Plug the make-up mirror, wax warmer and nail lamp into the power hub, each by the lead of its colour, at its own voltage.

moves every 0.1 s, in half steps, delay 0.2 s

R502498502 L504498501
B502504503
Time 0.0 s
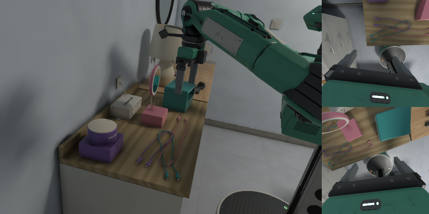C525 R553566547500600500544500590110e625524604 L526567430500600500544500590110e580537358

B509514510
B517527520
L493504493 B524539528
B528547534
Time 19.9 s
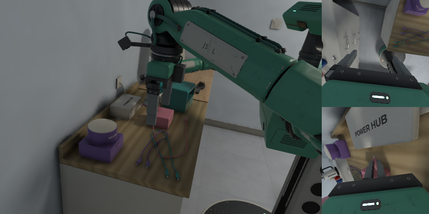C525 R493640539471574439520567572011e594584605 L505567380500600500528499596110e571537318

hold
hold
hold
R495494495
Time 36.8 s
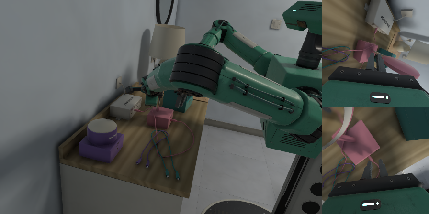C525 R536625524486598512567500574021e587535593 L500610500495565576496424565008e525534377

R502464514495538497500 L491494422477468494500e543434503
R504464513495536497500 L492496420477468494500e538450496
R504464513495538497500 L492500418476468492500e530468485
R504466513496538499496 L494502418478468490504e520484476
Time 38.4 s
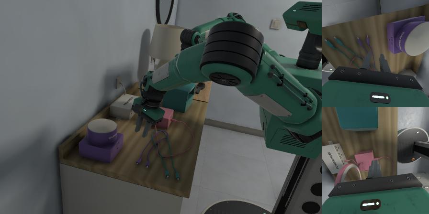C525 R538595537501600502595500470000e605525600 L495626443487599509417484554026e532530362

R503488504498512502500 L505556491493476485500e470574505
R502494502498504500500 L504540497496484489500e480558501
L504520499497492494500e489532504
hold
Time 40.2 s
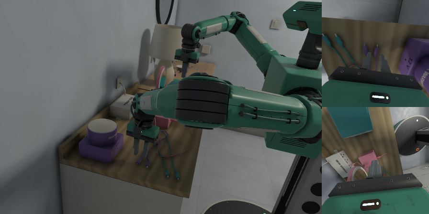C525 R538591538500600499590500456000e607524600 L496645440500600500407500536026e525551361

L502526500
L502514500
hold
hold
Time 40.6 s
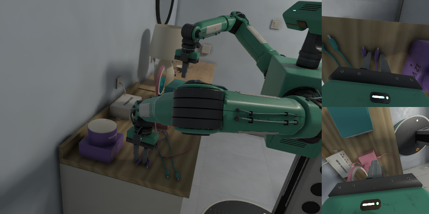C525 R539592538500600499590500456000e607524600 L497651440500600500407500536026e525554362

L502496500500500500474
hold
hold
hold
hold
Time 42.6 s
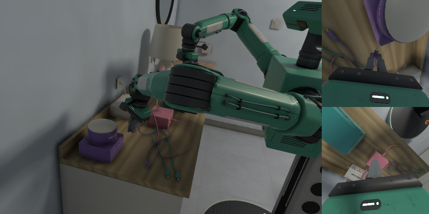C525 R539591538500600500553500415000e608520598 L483631468484598515432478570011e521548375

R502498498500536500500 L470464574514534510500
R502498500500536500500 L472466574516534509500e488516539
R502498500500536500500 L478472573516534509500e488520539
R502498500500536500500 L486478571517534507500e490526534
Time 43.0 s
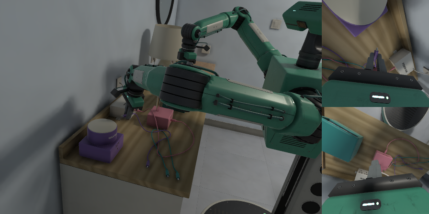C525 R538591538500600500525500403000e609517597 L476623486483594531457465583011e518550384

R502498498500536500500 L495490566517534505500
R502498498500536500500 L505498564517534505500
R502498498500536500500e496500499 L514510560517534505500
R504498499500534500500e495510505 L524520559517536503500
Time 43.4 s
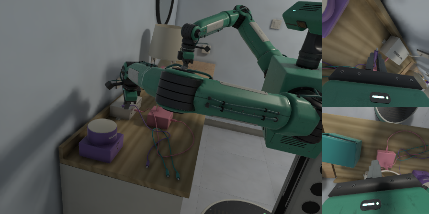C525 R538591538500600500498500400000e609515595 L474620500489588545480453586011e516557390

R504498499500530500500 L536532555519534503500
R502498500500526500500 L545542551518534501500
L551548550518534499500
L551550550518534499500
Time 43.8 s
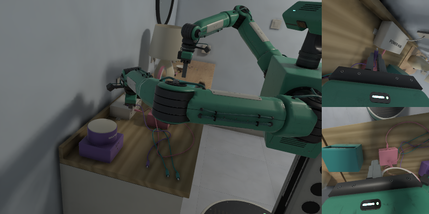C525 R539591538500600500478500402000e609516596 L479626511498583556499444583011e515565393

R502498500500500500500 L545554551514528498500e503570540
L539556550512522498500e504558546
L526548544506512499500
L514536532502506500500
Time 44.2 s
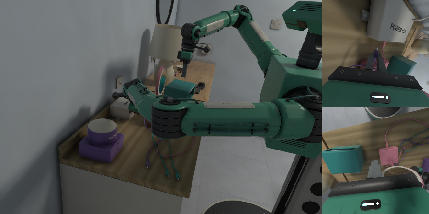C525 R538591538500600500474500403000e609515596 L490638523514575565517434573011e515582401

L505516517
L503506504
hold
hold
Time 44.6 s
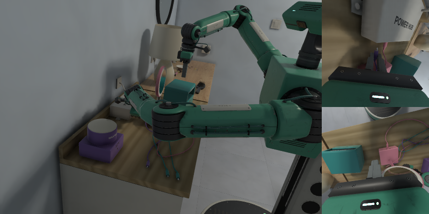C525 R539591538500600500474500403000e609515596 L491643528516574565519433572011e516586406

hold
hold
hold
L501496496
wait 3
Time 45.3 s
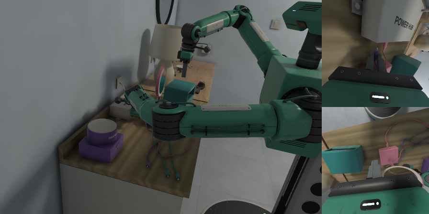C525 R539591538500600500474500403000e609515596 L491643528516575565519433572011e516586406

R502498498 L491502495502498502500
L483504493502496502500
L479502494
L480498499
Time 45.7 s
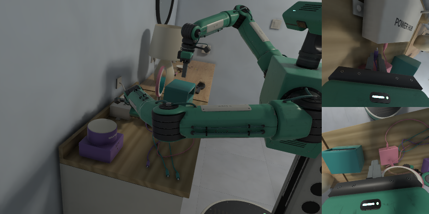C525 R539591538500600500474500403000e609515596 L489644527514574566518433572011e516587405

L482498503
L484498503
L482498503
L482498503
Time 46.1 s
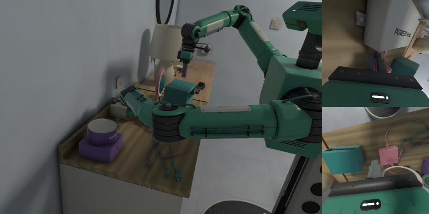C525 R539591538500600500474500403000e609515596 L485644528514574566518433572011e516588407

L478496504
L476496504
L476496504
hold
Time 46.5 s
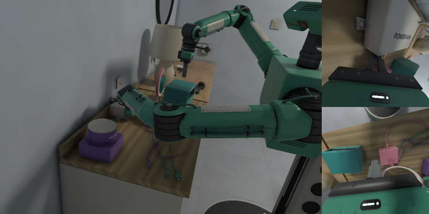C525 R539591538500600500474500403000e609515596 L483644528516574565518433572011e517589410

hold
L492496501
L498496498
L502496498
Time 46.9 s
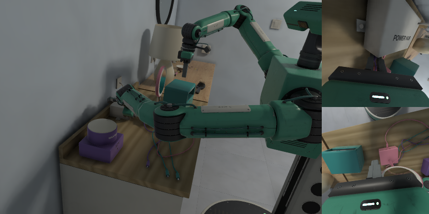C525 R539591538500600500474500403000e609515596 L483644528516574565518433572011e517589411

L506496497
hold
hold
L506496497500500500516
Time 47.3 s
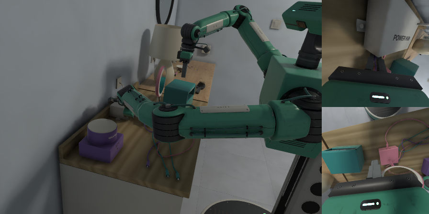C525 R538591538500600500474500403000e609515596 L483644528514574566518433572011e516589409

hold
L504496497
hold
R502500498500502500500 L501496496
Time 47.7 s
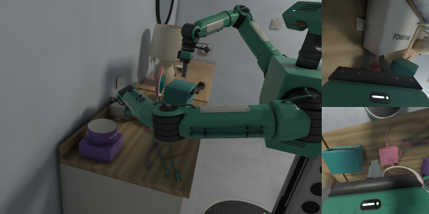C525 R539591538500600500474500403000e609515596 L483644528514574566518433572027e516588409

R502498498500512500500 L504486485e496484490
R502498498500522500500 L503472469498496502500e493474473
R502496498500530500500 L505466448494486503500e494462444
R502498498500534500500e492508501 L511470433491476506500e494450432
R502498498502536500500e489518508 L512478429489470506500e497436434
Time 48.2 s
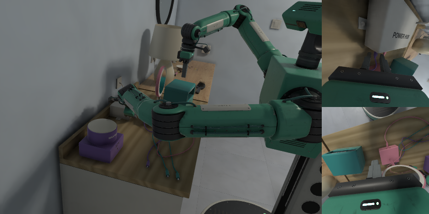C525 R539591538500600500464500407000e609514595 L484641524512575565517434573027e515583402

R502500500500538500500 L511488431487466506500
R502498500500538500500 L511492433487464504500
R502498500500536500500 L513492433485462505500
R502498498500536500500 L513492433484462503500
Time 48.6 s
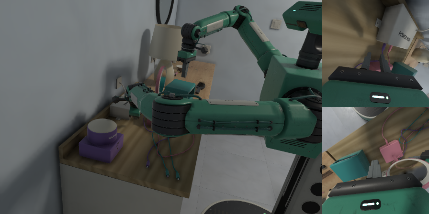C525 R539591538500600500440500420000e609516596 L486637509495580559502441581027e515569389

R502498498500538500500e494504501 L513492433484464503500e508446478
R502498500500538500500e493514505 L514494431484464501500e508454478
R502498500500536500500 L515492433484464501500e509464480
R502498500500536500500 L517492432484464499500e509468482
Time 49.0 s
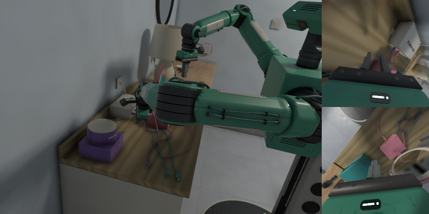C525 R539591538500600500421500439000e609516596 L488636495479586546482450585027e517557383

R502498498500536500500 L516490430484464499500
R502498498500536500500 L518492430484464499500
R502498500502536500500e494506501 L518494430485464496500
R502498500502538500500e491518510 L518494430485464496500
